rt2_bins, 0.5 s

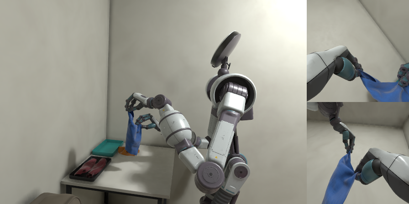R 577 47 342, 83 52 -22, 17 14 97, 0, tips 19 48 152, 28 65 155, 6 64 154. L 609 169 469, 67 -28 -68, -63 28 -73, 0, tips 19 -54 152, 34 -60 154, 5 -59 154. Base. Camera 266 1400 704, 16 -98 -14, -98 -17 6

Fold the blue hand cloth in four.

0 129 128 128 128 128 128 255 128 128 128 128 128 128 128 128 128 128 128 128 128 128 128 255 128 128 128 128 128 128 128 128 128 128 128 128
